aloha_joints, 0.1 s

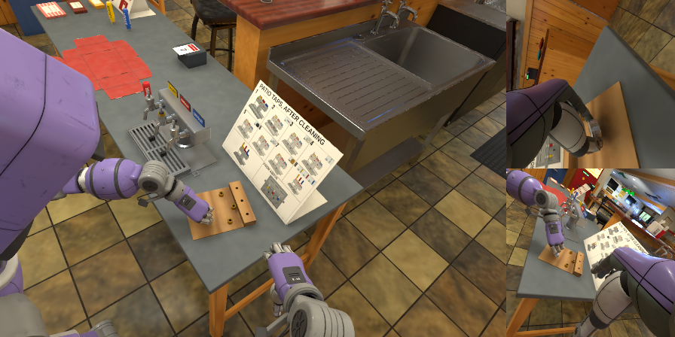R joints 65 57 -20 113 92 -75 -23, 478 -198 229, 8 16 -98, 48 86 18, 96, tips 15 -12 123, 21 106 124, 4 106 125, -12 107 122. L joints 45 40 -32 110 50 -54 -56, 515 131 28, 53 8 -84, -16 99 0, 14, tips 15 -27 124, 15 -67 125, 7 -44 63, -10 -42 56. Torso joints 413. Base. Camera 245 -324 857, 47 48 -75, 79 -61 10
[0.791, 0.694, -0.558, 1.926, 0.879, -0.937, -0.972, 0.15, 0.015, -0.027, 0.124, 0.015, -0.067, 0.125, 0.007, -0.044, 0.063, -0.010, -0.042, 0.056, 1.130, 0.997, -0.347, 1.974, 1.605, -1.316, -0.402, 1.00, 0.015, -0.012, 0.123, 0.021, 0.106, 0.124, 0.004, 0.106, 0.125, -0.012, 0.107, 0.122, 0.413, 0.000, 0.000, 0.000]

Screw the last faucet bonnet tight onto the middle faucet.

[0.682, 0.697, -0.544, 1.981, 0.714, -0.785, -0.993, 0.00, 0.016, -0.043, 0.119, 0.017, -0.051, 0.120, 0.007, -0.044, 0.063, -0.010, -0.043, 0.056, 1.130, 0.997, -0.348, 1.975, 1.604, -1.317, -0.401, 1.00, 0.015, -0.012, 0.123, 0.021, 0.106, 0.124, 0.004, 0.106, 0.125, -0.012, 0.107, 0.122, 0.413, 0.000, 0.000, 0.000]
